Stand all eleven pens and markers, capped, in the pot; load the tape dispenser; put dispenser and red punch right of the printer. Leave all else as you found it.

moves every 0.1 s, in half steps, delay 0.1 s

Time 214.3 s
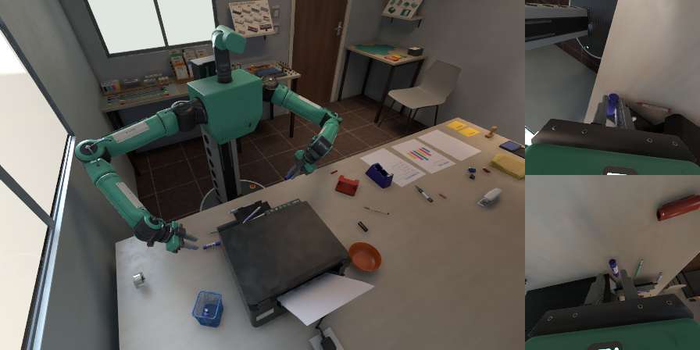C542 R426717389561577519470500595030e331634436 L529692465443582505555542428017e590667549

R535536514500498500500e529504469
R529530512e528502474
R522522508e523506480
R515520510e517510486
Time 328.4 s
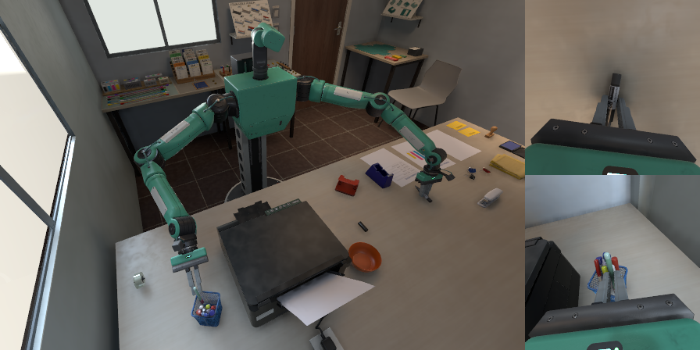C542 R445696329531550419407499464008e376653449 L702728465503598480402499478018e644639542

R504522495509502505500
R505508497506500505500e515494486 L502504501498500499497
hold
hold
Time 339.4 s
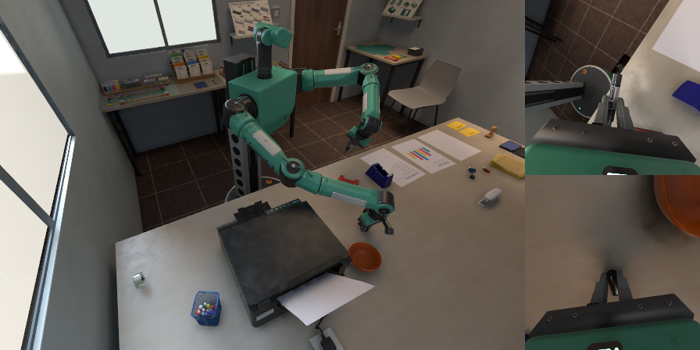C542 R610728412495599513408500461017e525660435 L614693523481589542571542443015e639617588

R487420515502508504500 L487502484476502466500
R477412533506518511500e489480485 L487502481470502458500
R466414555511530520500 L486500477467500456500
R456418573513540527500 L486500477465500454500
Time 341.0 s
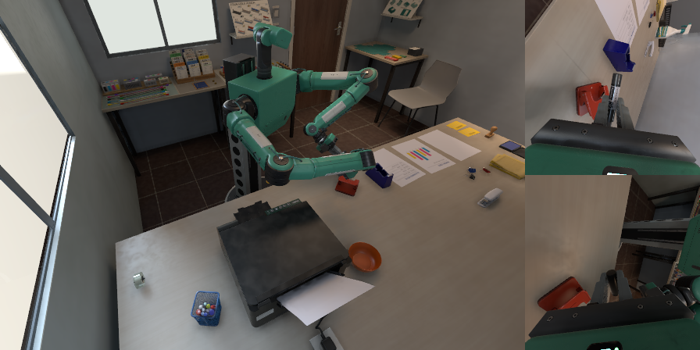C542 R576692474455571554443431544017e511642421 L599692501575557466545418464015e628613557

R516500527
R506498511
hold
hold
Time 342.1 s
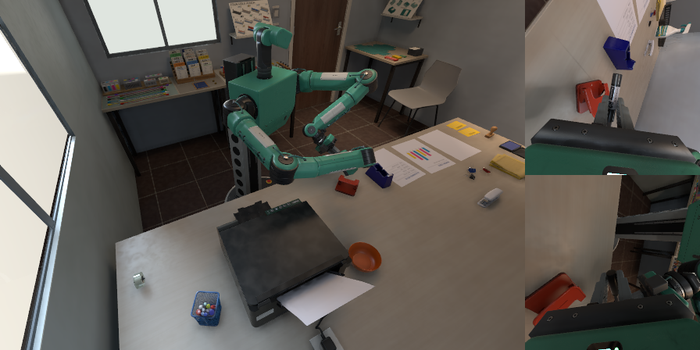C542 R579693481454570555445429545017e515644424 L598692500575556466545418464015e627614556

hold
R502500507 L495496496
R504502511 L492494491
R505502515 L490494487
R509500521 L486494483
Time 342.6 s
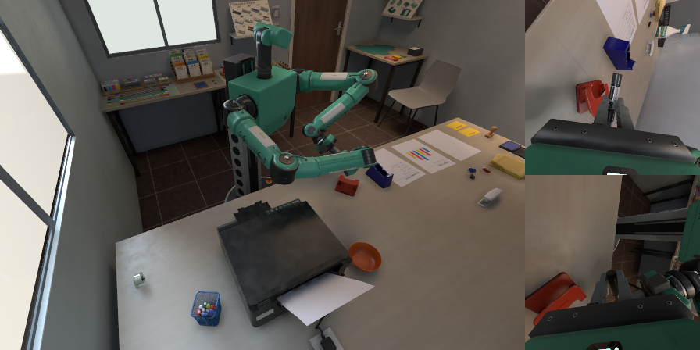C542 R579693481454570554445429545017e516644424 L598692500576556467545418463015e627614555

R513498527503502497500 L480494477
R511500518 L486498485497502500500
R510498513501504498500 L489498488497504500500
R510498516503506497500 L485498487496506502500
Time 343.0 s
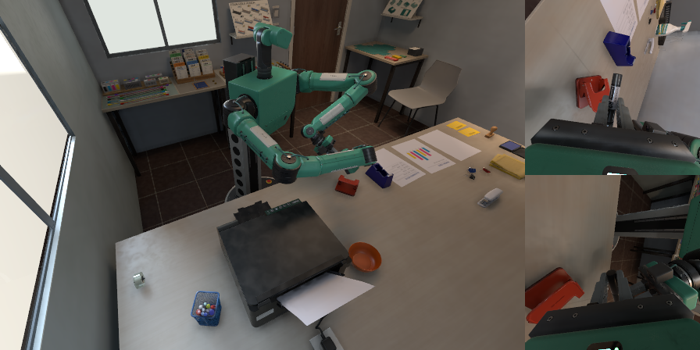C542 R582693484455570555445429545017e518644426 L596692497575556466545418464015e625614552

R510498516504504495500
R510496516 L484496488496508505500
hold
hold
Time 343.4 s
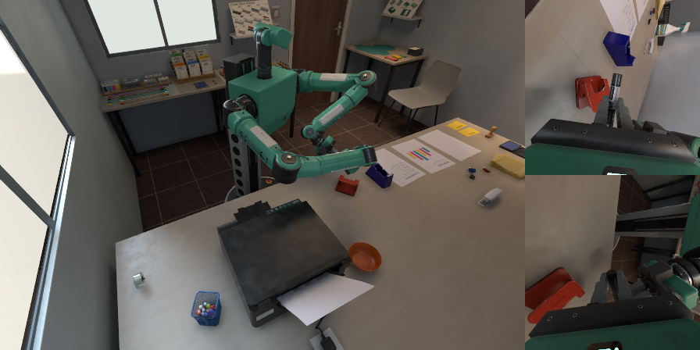C542 R582694484455570555446429545017e518645426 L596692496576556466544418464015e625614552

hold
R504498511503502497500 L488496492499504502500
R499498504501500498500 L493496499500502500519e494494495
R499496504500498500500
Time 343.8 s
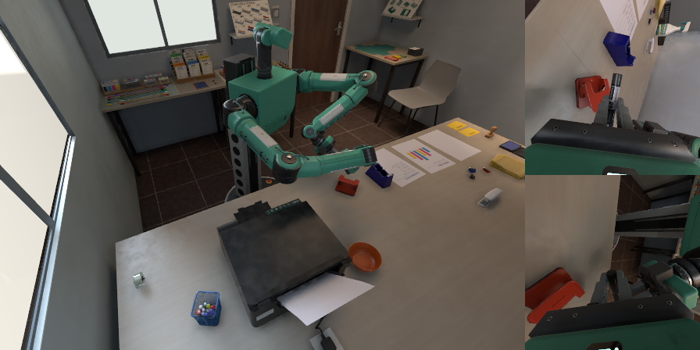C542 R582694484455570555445429545017e518645426 L596692496576556466544418463015e625614552

L494496500499502502500
hold
R495500496 L500496506
R480500477 L498488524
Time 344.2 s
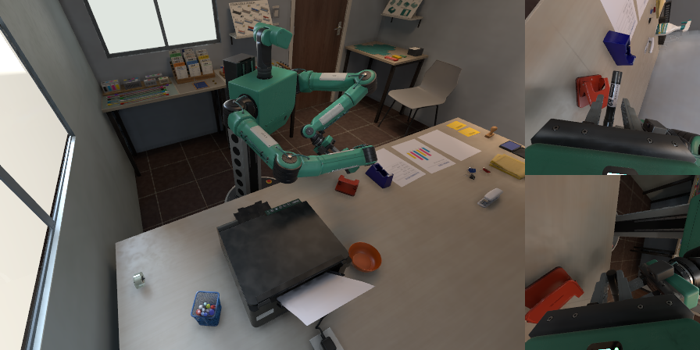C542 R582693485454570555445429545017e519645426 L595692496575556466545418464034e624613552

R463496455500500497500 L496478547499498502540
R447486430497492492500e442478463 L505470571501496508540
R440478411493480483500 L522470585503494518540
R443468401491472477500 L550486577506486536540
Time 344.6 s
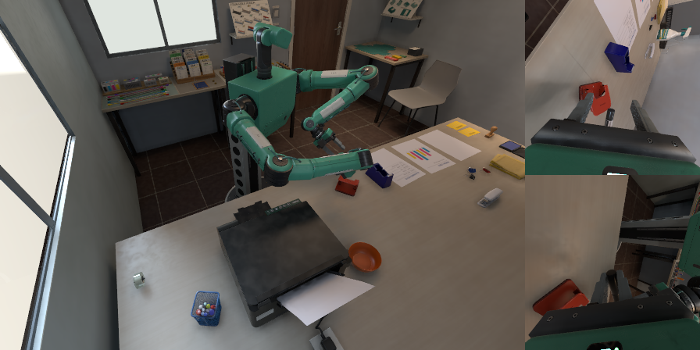C542 R573692472456573552440433543017e510642420 L596687508573560467549421464081e628610559

R445462395489466472500 L571500561507482551500
R447458393488462471500e428442470 L578506554508478555500
R447458393487462473500 L578506551508478555500
R445456392487460473500 L576504550511476554500
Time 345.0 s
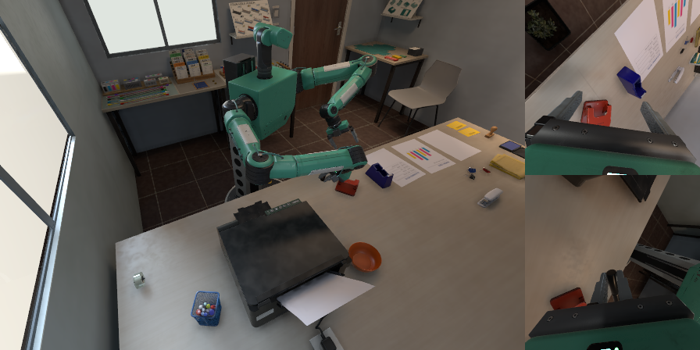C542 R560683445462587532416454527017e489630411 L614687523545587481582451471110e639610606

R445458392485460474500e422442486 L576502550514476551500e496512612
R447458391484460476500e421440490 L572500549514476549500
R447456393484458478500e426464494 L563502546515478544500
R447458393483458480500e426480497 L547502535512482535500
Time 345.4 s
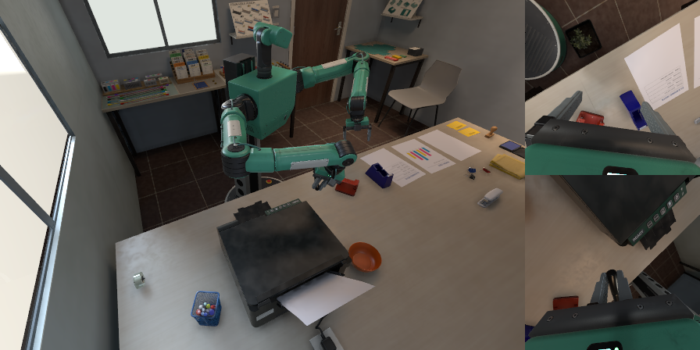C542 R550675424471595514405470505017e475621409 L628687533515599494597485483110e638612623

R448456392482458482500 L531498522507488522500
R447456393481458486500 L514496512505494510500
R445456392479458487500 L502498504
R447454391476456488500
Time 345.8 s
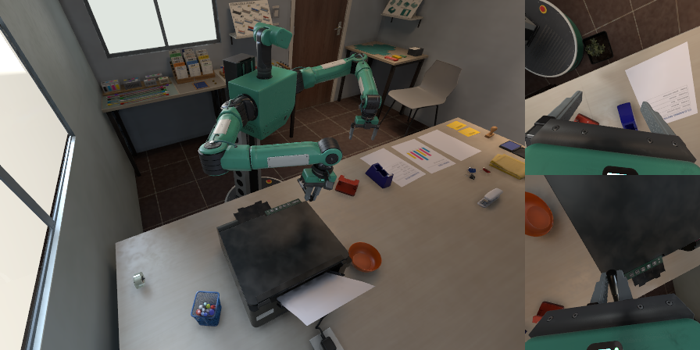C542 R538665400482598494405481477017e457618408 L634688537500600500600500490110e637614628

R448454395477456490500e437496509
R448454395475458492500e440494512
R450454396474458493500
R450454399476460495500
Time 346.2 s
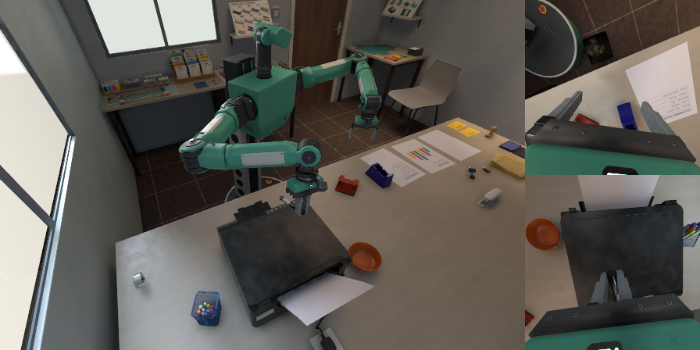C542 R527656376495596473415482450017e442617410 L634688537500600500600500490110e637614628

R456458407477464496500
R466466429480472496500
R477476454487480497500
R490486478493490499500
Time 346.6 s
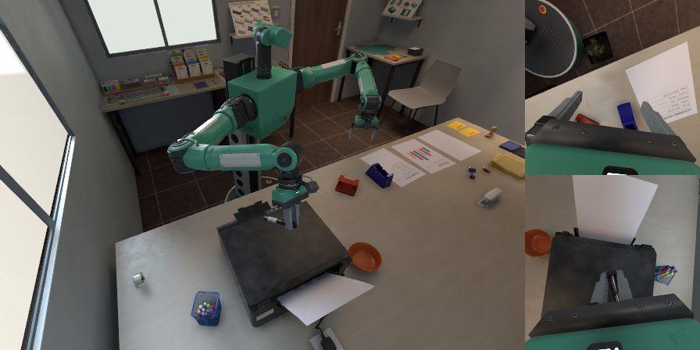C542 R518648357507591459429475434017e431619413 L634688536500600500599500490110e637614628

hold
hold
hold
hold
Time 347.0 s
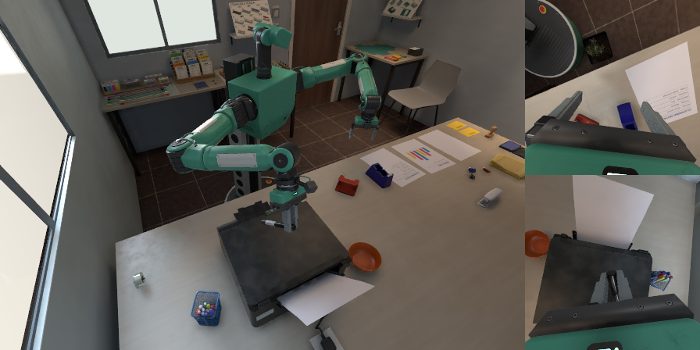C542 R518647355508590457431474433017e430619413 L634688536500600500599500490110e637614628

hold
L500498503
hold
R502498504500498500500
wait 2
R497496503
B500500496
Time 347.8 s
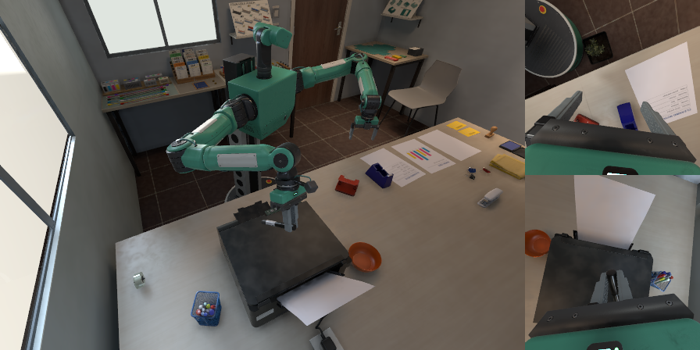C542 R518647355508590457432474432017e430619413 L634688536500600500599500490110e637614628

L499500504 B500500485
B500500470
L497498500 B500500455
B499500443
